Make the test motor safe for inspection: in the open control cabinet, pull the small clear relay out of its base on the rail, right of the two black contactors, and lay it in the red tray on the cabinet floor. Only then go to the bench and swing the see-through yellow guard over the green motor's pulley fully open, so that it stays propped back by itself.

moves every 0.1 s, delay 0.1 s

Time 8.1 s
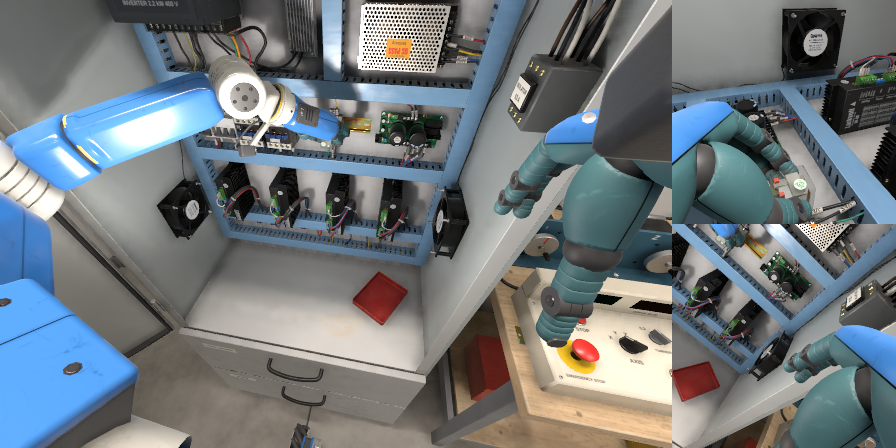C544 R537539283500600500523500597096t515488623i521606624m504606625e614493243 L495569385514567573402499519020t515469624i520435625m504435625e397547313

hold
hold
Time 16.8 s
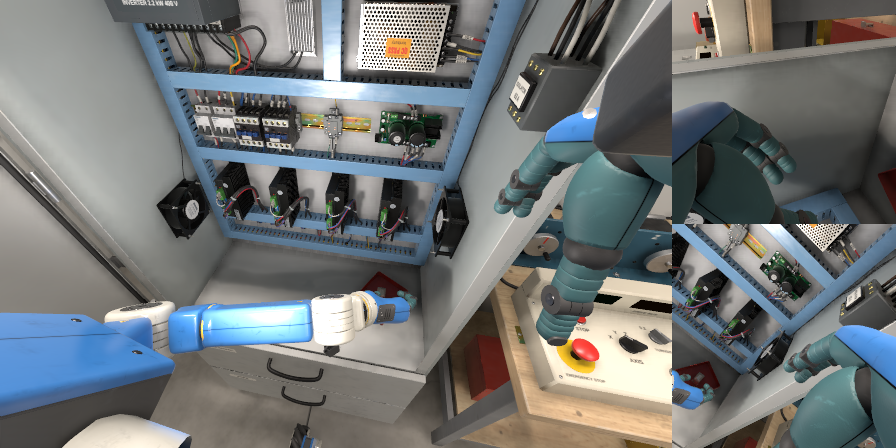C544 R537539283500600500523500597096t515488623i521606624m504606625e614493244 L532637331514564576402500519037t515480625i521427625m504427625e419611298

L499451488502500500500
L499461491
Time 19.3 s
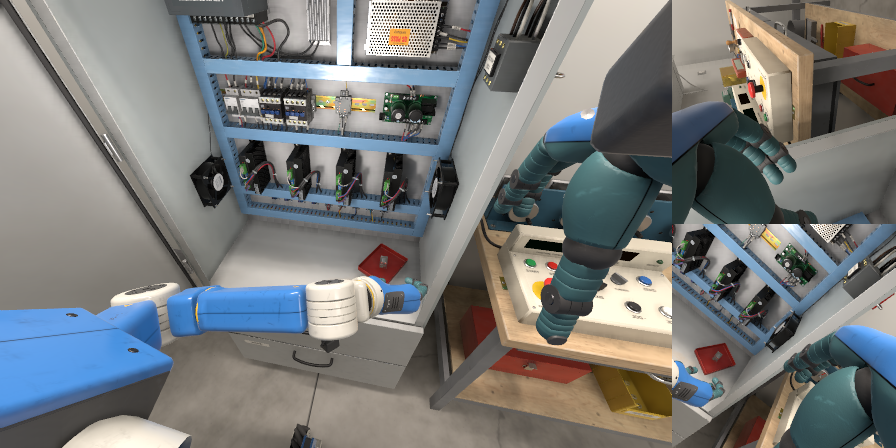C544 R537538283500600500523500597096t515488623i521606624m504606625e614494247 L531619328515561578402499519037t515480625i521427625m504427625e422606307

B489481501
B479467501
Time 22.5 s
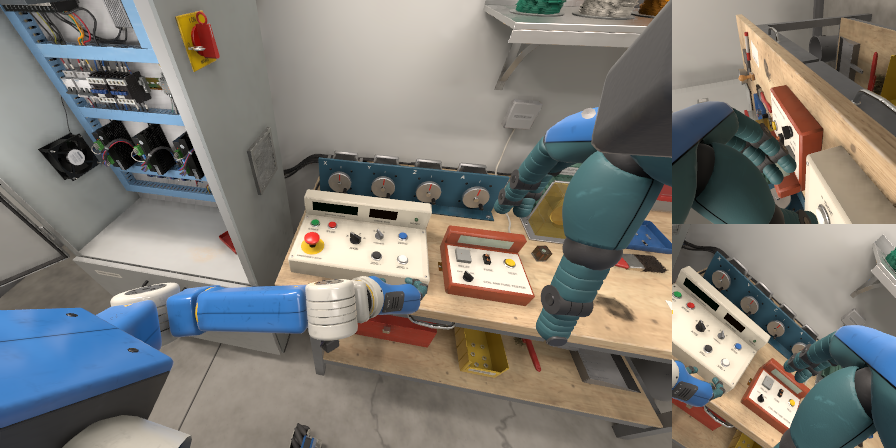C544 R537539283500600500523500597096t515488623i521606624m504606625e610493244 L531619327515562577402500519037t515480625i521427625m504427625e418606304

B514422499
B513424499
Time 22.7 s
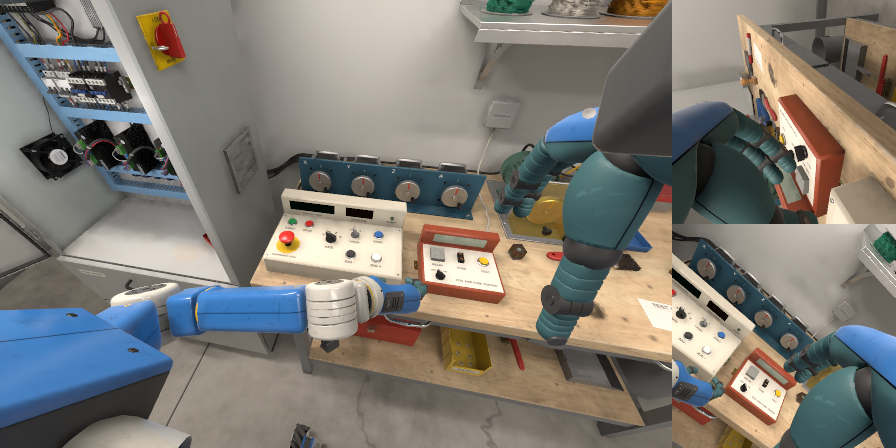C544 R537539283500600500523500597096t515488623i521606624m504606625e610493244 L531619327515562577402500519037t515480625i521427625m504427625e418606304

B512427500
B512429500
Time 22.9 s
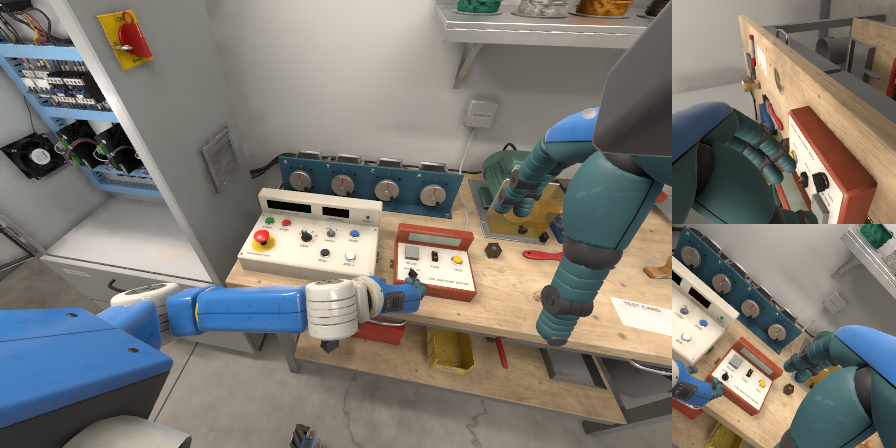C544 R537539283500600500523500597096t515488623i521606624m504606625e610493244 L531619327514562577402500519037t515480625i521427625m504427625e418606304

B512431500
B511432499
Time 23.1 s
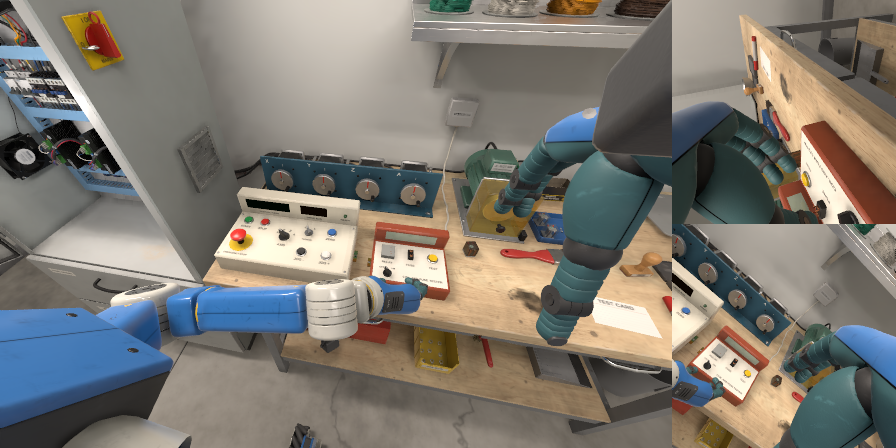C544 R537539283500600500523500597096t515488623i521606624m504606625e610493244 L531619327514562577402499519037t515480625i521427625m504427625e417606304

B510436500
B510438500
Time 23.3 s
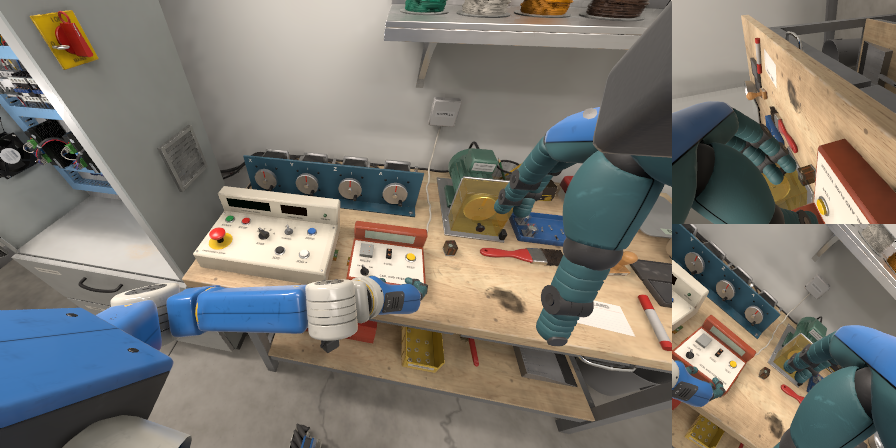C544 R537539283500600500523500597096t515488623i521606624m504606625e610493244 L531619327514562577402500519037t515480625i521427625m504427625e418606304

B510443500
B509447499
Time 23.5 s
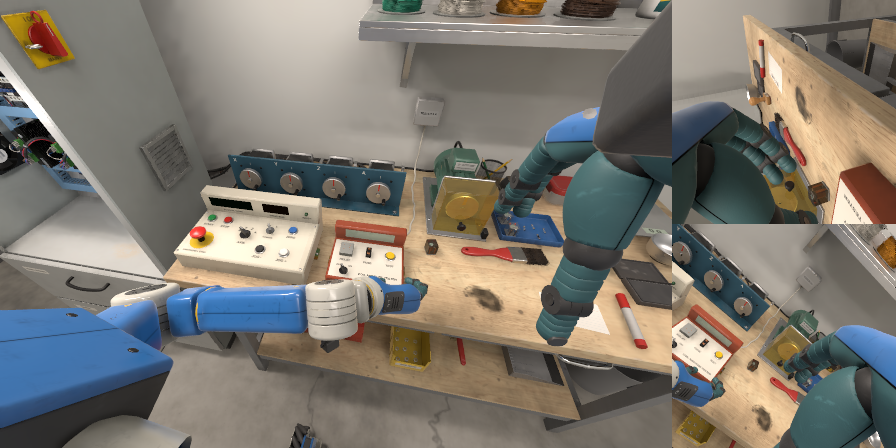C544 R537539283500600500523500597096t515488623i521606624m504606625e610493244 L531619327514562577402499519037t515480625i521427625m504427625e418606304

B508452500
B507456500
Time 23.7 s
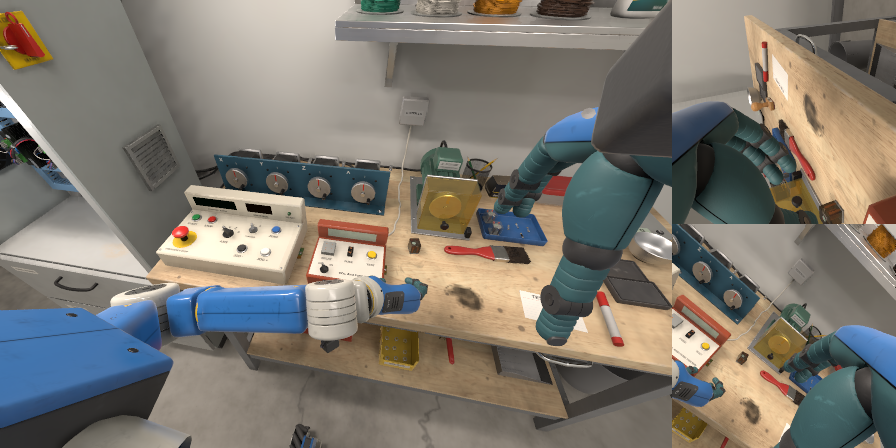C544 R537539283499600500523500597096t515488623i521606624m504606625e610493244 L531619327514562577402499519037t515480625i521427625m504427625e418606304

B507461500
B506465499
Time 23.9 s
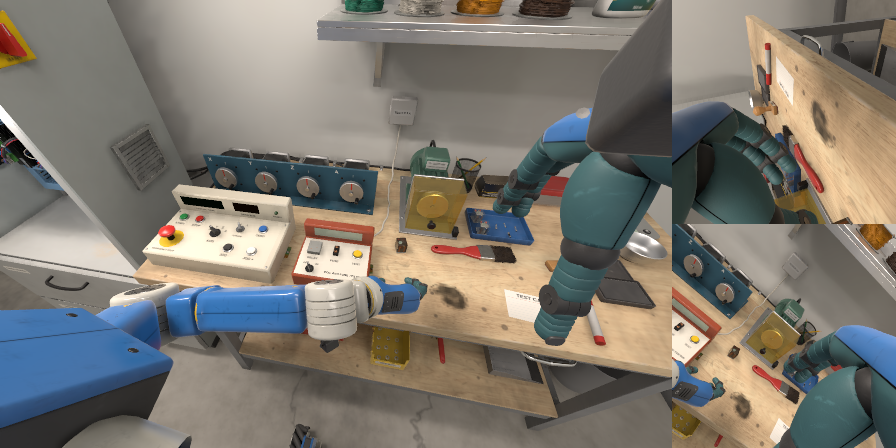C544 R537539283500600500523500597096t515488623i521606624m504606625e611493244 L531619327514562577402499519037t515480625i521427625m504427625e418606304

B505471500
B504476500
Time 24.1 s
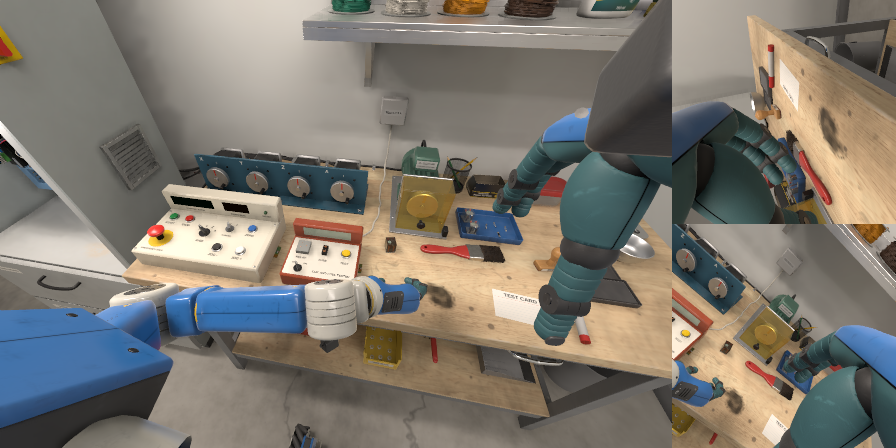C544 R537539283500600500523500597096t515488623i521606624m504606625e611493244 L531619327514562577402499519037t515480625i521427625m504427625e419606304

B503482500
B502488500
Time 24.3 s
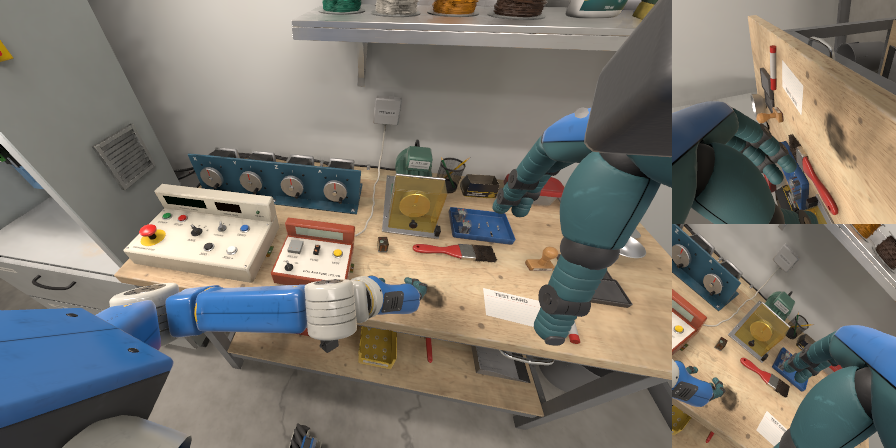C544 R537539283499600500523500597096t515488623i521606624m504606625e611493244 L531619327514562577402499519037t515480625i521427625m504427625e419606304

B501493500
hold
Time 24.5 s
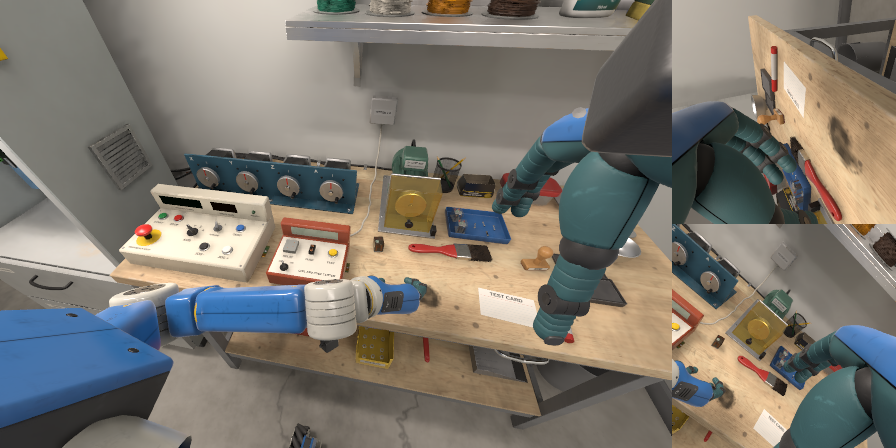C544 R537539283499600500523500597096t515488623i521606624m504606625e612493244 L531619327514562577402499519037t515480625i521427625m504427625e419606304

hold
hold
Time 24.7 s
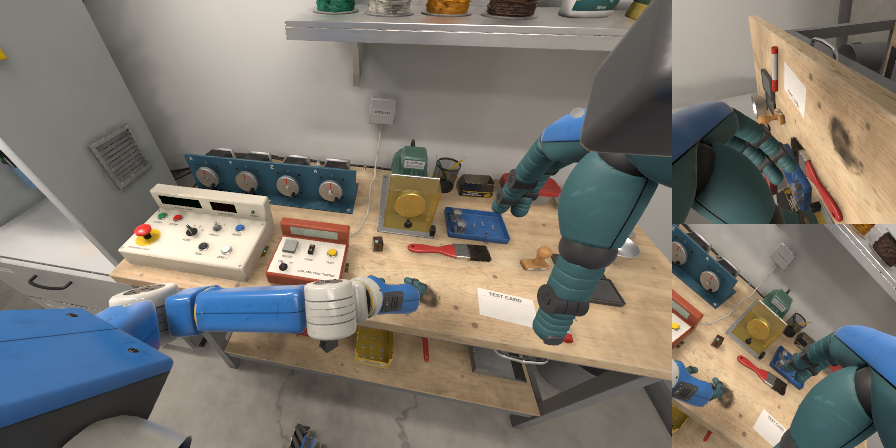C544 R537539283500600500523500597096t515488623i521606624m504606625e613493244 L531619327514562577402499519037t515480625i521427625m504427625e420606304

hold
hold
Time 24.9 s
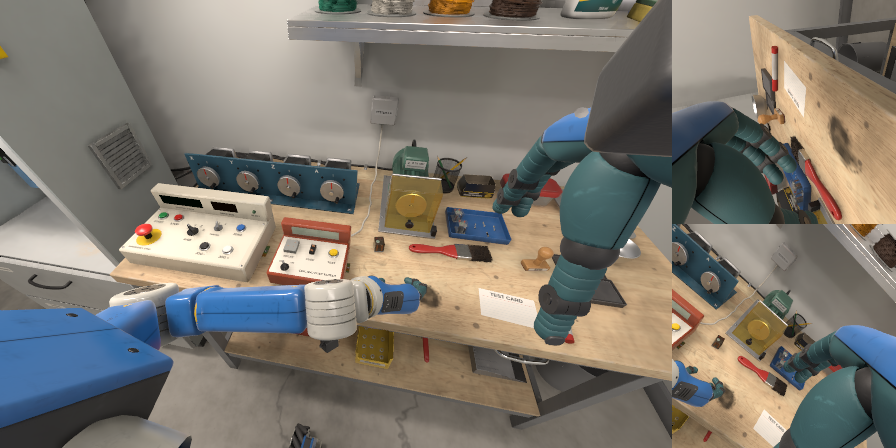C544 R537539283500600500523500597096t515488623i521606624m504606625e614493244 L531619327515562577402500519037t515480625i521427625m504427625e422606304

hold
L507497510501500500500t500503500i500497500m500497500
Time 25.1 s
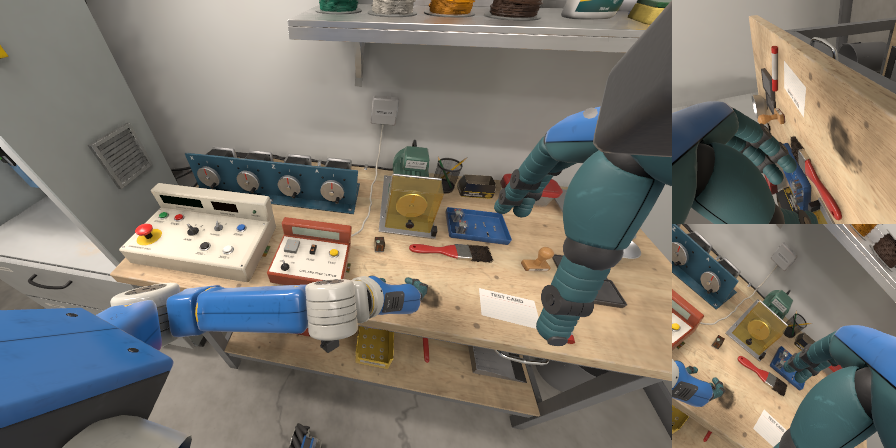C544 R537539283500600500523500597096t515488623i521606624m504606625e614493243 L531619327515562577402500519037t515480625i521427625m504427625e422606304

L513495523
L520495536502500499500i500497500
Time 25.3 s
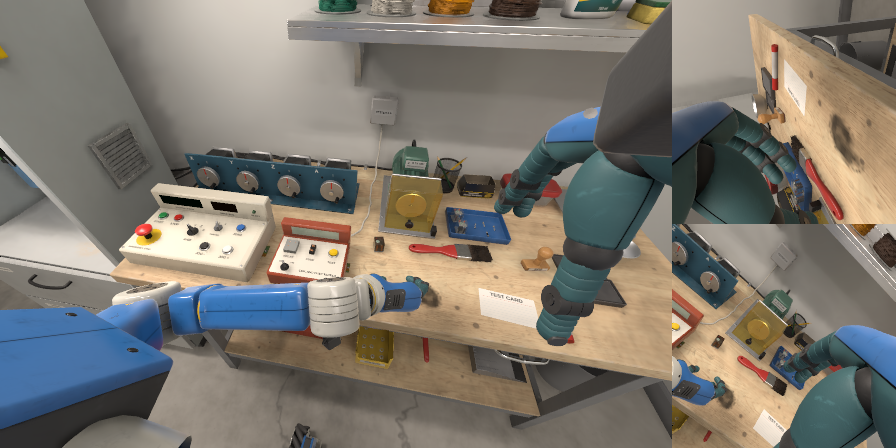C544 R537539283500600500523500597096t515488623i521606624m504606625e614493244 L533619330514561578402499519040t515481625i521426625m504426625e422606304

L523497543502500499500
L524501548502500499500
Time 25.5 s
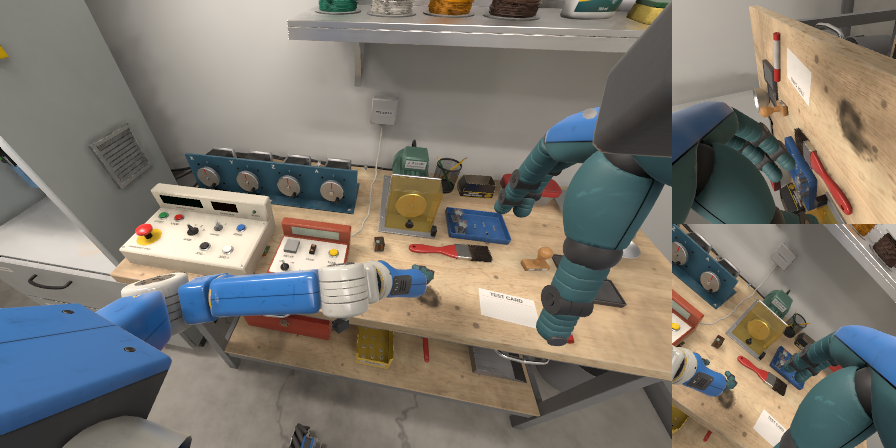C544 R537539283500600500523500597096t515488623i521606624m504606625e614493244 L537618337515560578402500519043t515482625i521424625m504424625e425604307

L523504549502500500500
L521508549502500500500
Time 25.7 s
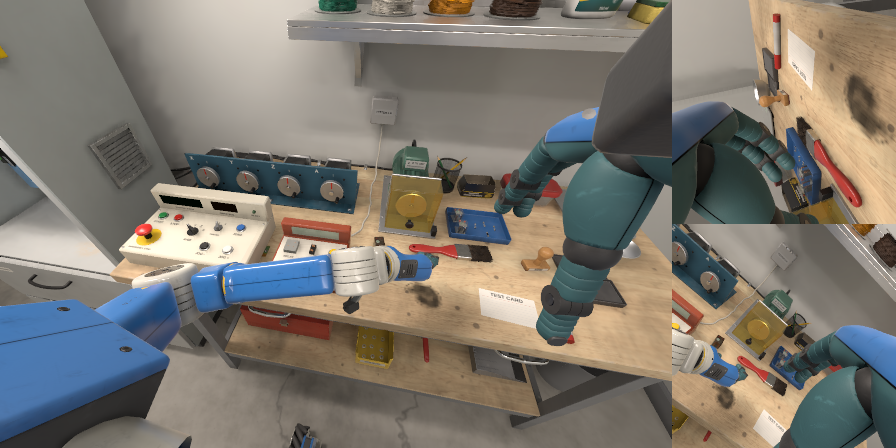C544 R537539283500600500523500597096t515488623i521606624m504606625e614493243 L542619346515560579402500519043t515482625i521424625m504424625e429602310

L519512548502500499500
L516517548
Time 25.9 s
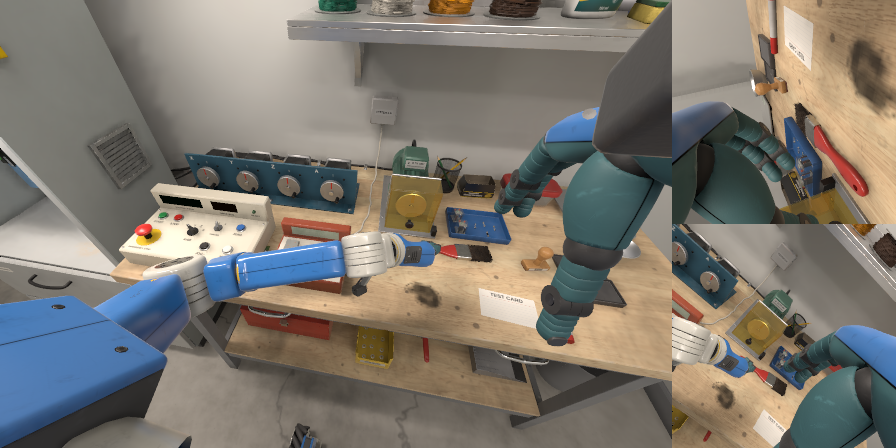C544 R537539283500600500523500597096t515488623i521606624m504606625e614493243 L546620356515559580402499518043t515482625i521424625m504424625e433600313

L514521547
L512523543501500500500
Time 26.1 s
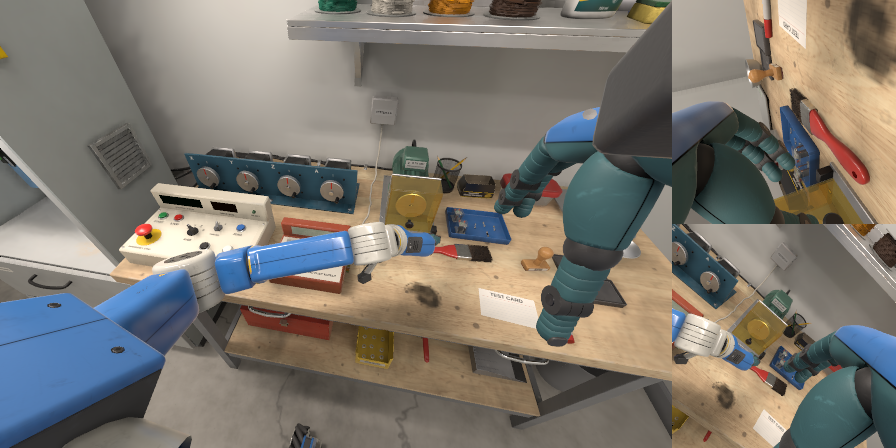C544 R537539283500600500523500597096t515488623i521606624m504606625e614493243 L549624366515558580402500518043t515482625i521424625m504424625e437598315

L510522537
L506519529
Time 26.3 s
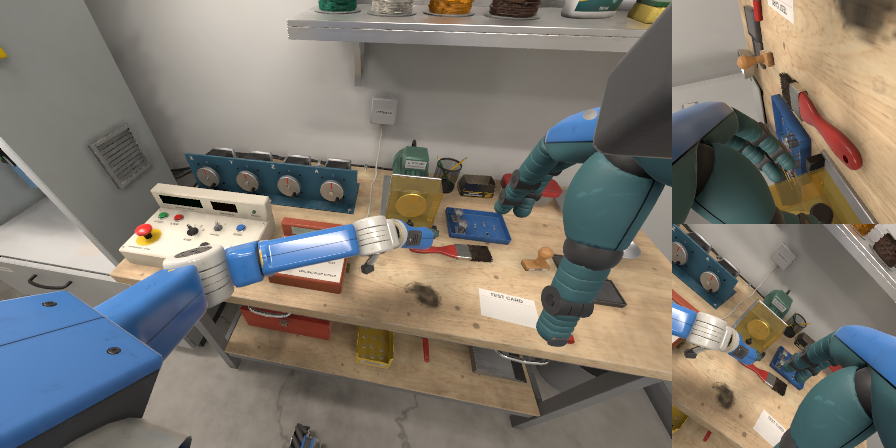C544 R537539283500600500523500597096t515488623i521606624m504606625e614493243 L552629374515558580402500518043t515482625i521424625m504424625e441597317

L503515521
L501508511
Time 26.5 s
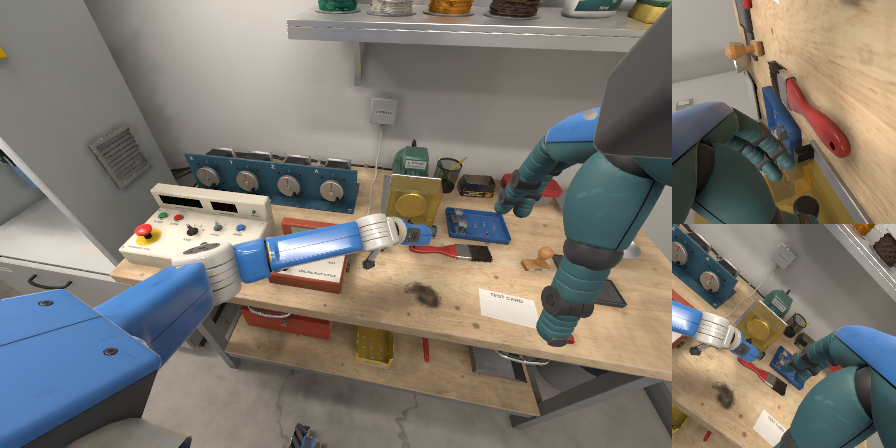C544 R537539283500600500523500597096t515488623i521606624m504606625e614493243 L553633380515558580402500518043t515482625i521424625m504424625e445596318

L500502504
hold
